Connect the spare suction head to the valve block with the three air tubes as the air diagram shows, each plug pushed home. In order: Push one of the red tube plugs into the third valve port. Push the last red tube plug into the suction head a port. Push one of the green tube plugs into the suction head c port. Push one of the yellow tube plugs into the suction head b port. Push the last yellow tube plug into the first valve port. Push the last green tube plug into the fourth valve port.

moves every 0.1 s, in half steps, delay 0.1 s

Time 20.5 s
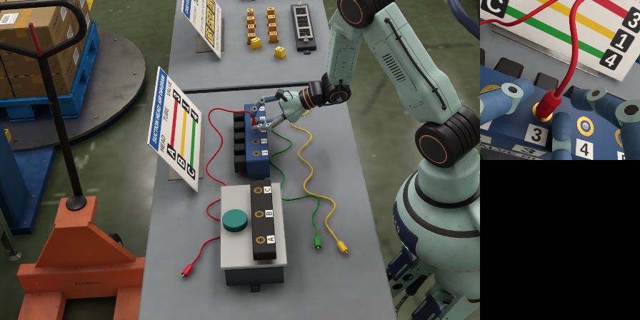C540 R493785628410543504506503600030t500465648i515511647m487508646e562679595

R564452494501490496500t500501500i501500500m502502500
R558446474502484491500t500502499i501499500m507499498
R541452451504478489500t500502499m507498498
R504470428506474487500t500502499i501499500m505498499
R468490410506474487500
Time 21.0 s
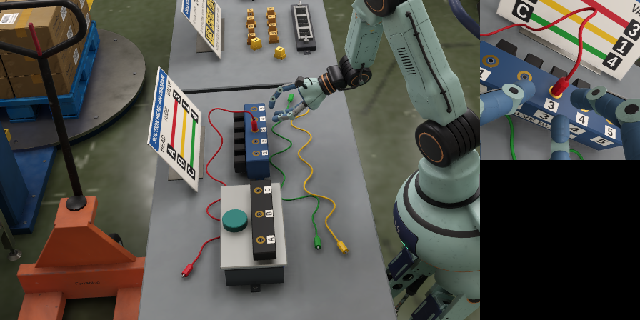C540 R508774622412548496495500600031t500467647i516510647m484509647e575668586

R449500406504474489500m501499500
R444506409504474489500
R444508411506474487500
R442508411506476489500
R444508413506476489500
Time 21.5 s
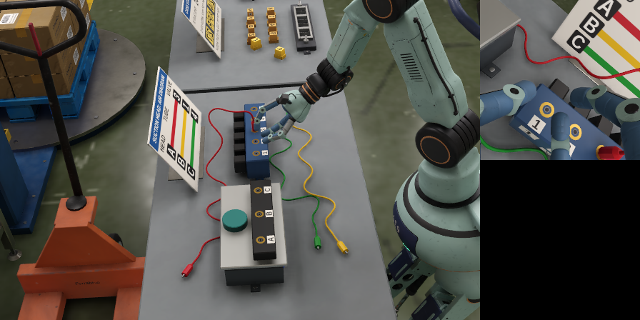C540 R495774597422558478472497596029t500467647i516510647m487508647e572664573

R442508411506476489500
R442508411504476489500
R442508411504476489500
R442508413504476489500
R442508413506476489500
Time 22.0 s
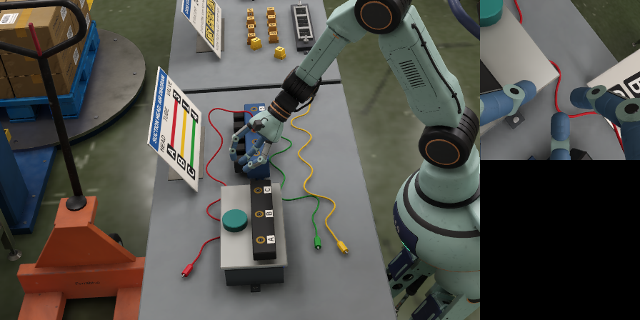C540 R479776571435568466451497587029t500467647i516510647m487508647e565666565

R442510411506476489500
R442510411504476489500
R442510411504476489500
R442510410504476489500
R442512411504476489500
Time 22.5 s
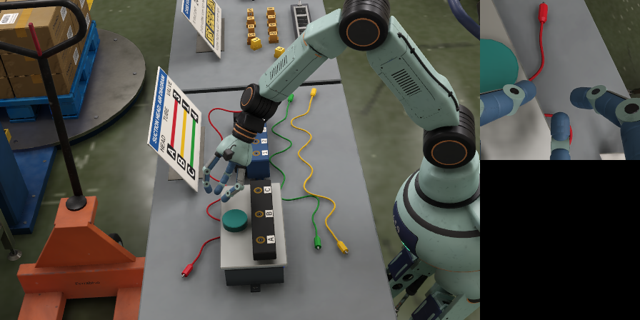C540 R464779546452576456432499573029t500467647i516510647m487508647e554672558

R442518413504476489500
R445530415504476489500
R447540419504478491500
R456552429504480491500
R465560446503484493500
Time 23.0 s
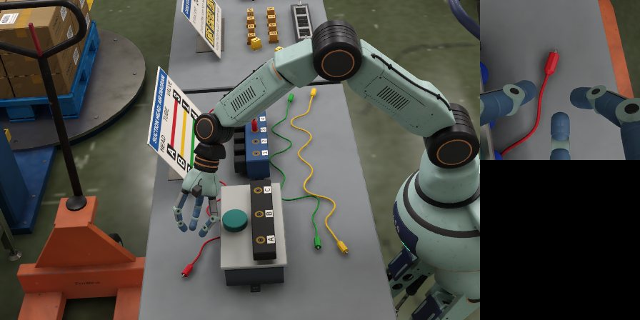C540 R449786522472583451417505556029t500467647i516510647m487508647e538686550

R477554464502490498500
R488540478
R496520491
hold
hold
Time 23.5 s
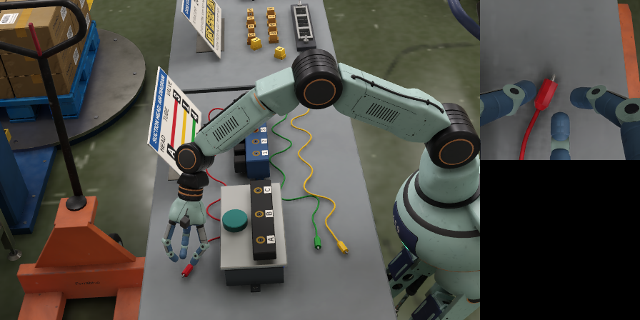C540 R443798512479585451413507549029t500467647i516510647m487508647e529698546

hold
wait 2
Rt500495500i494496501m506496500
hold
Ri494496500
Ri494496499m503498499
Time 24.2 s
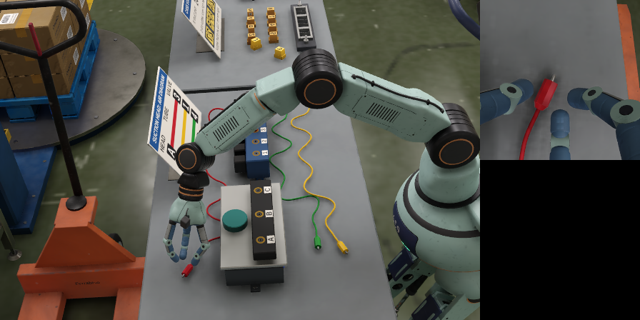C540 R443798512479584451413507549026t500464647i513508648m490506647e529698546

hold
hold
hold
hold
hold
R498510500
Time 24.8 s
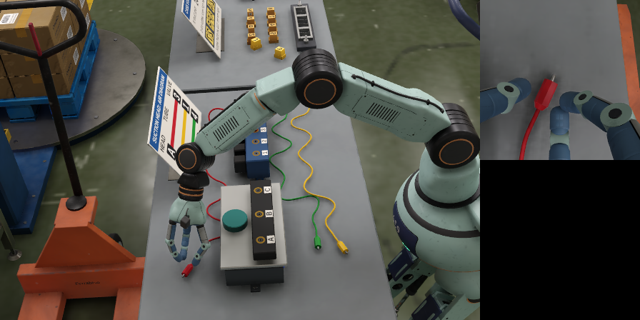C540 R443798512479584451413507549020t500463647i507504647m493504647e529698546

R496522501498498500500
R496530501498496500500
R496532501498496500500
R498528500
R500520500
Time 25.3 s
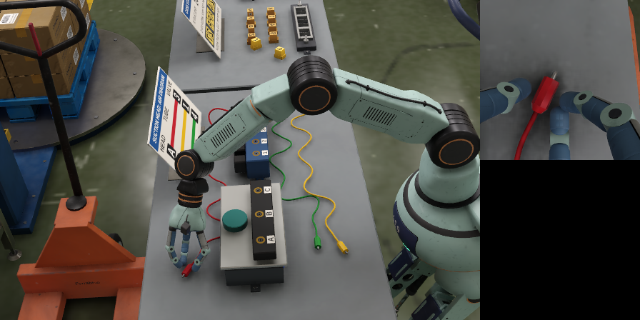C540 R443805513480584449412507547020t500463647i507504647m493504647e526702547

R500512502
Rm499501501
Rm497502502
Rm494503504
Rt500510500i495498496m497502502
Rt500507503m500500499
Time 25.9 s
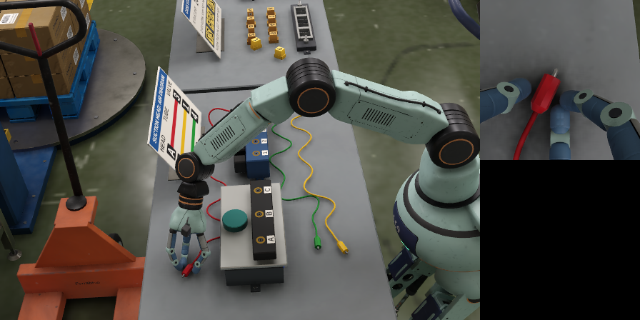C540 R442806513479584449412507547019t500463647i508504647m495503645e526704547

Rt500507503i496499497m501499498
Rt500510501i496499498m502499497
Rt500513499m502499499
Rt500514498m502500499
Rt500515497m502499500
